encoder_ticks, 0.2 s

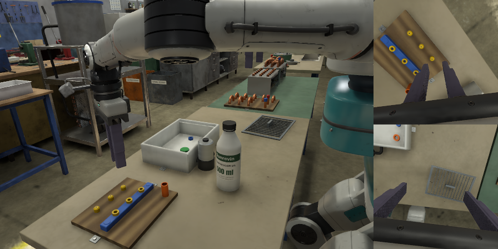R joints 120 53 -98 115 -67 97 -118, 381 -221 274, 0 0 -100, 0 -100 0, 128. L joints 96 38 -108 66 -80 79 -94, 579 301 96, 0 0 -100, 86 -50 0, 30. Torso joints 242. Base. Camera 133 704 409, 47 -80 -37, -87 -49 -5
3418,2647,930,3356,1290,3149,709,128,3140,2477,817,2800,1142,2943,984,30,242,0,0,2048

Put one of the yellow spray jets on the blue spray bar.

3419,2647,930,3355,1291,3150,709,128,3139,2480,786,2808,1153,2913,1160,30,241,0,0,2048
